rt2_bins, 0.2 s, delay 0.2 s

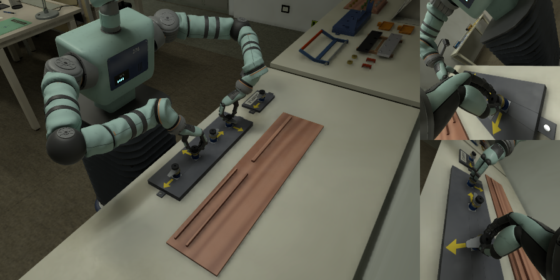R 435 -52 53, -2 -1 -100, 69 72 -2, 18, tips 12 24 104, 20 56 105, 5 54 105. L 437 161 53, 0 0 -100, 48 88 0, 17, tips 13 -25 104, 20 -56 105, 5 -55 105. Base. Camera 991 -681 795, -47 60 -65, 81 58 -5

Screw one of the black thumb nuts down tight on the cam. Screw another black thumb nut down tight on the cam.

0 128 128 128 129 126 53 247 127 128 128 128 128 128 128 128 128 129 128 128 128 127 53 248 128 132 130 128 126 129 128 125 129 128 128 128
